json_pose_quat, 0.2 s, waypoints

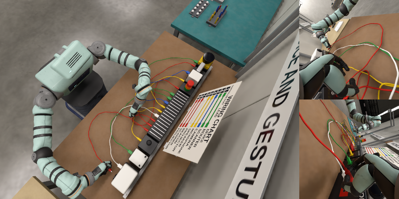R 690 -296 76, 41 21 -89, 0 97 23, 2, tips 15 28 90, 15 48 91, 6 38 52. L 615 38 102, 14 5 -99, 0 100 5, 13, tips 14 -21 90, 15 -58 91, 5 -37 62. Base. Camera 804 -171 1025, -17 33 -93, 81 58 6
{"right": {"position": [0.690, -0.296, 0.076], "rotation": [0.210, 0.025, 0.971, 0.113], "gripper": 0.002, "thumb": [0.015, 0.028, 0.090], "index": [0.015, 0.048, 0.091], "middle": [0.006, 0.038, 0.052]}, "left": {"position": [0.615, 0.038, 0.102], "rotation": [0.068, 0.000, 0.997, 0.026], "gripper": 0.013, "thumb": [0.014, -0.021, 0.090], "index": [0.015, -0.058, 0.091], "middle": [0.005, -0.037, 0.062]}, "base": [0.000, 0.000, 0.000]}

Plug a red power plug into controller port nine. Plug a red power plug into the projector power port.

{"right": {"position": [0.702, -0.296, 0.061], "rotation": [0.212, 0.028, 0.968, 0.130], "gripper": 0.000, "thumb": [0.017, 0.042, 0.083], "index": [0.018, 0.035, 0.082]}, "left": {"position": [0.599, 0.045, 0.105], "rotation": [0.037, -0.003, 0.999, 0.005], "index": [0.014, -0.058, 0.092], "middle": [0.005, -0.037, 0.063]}}
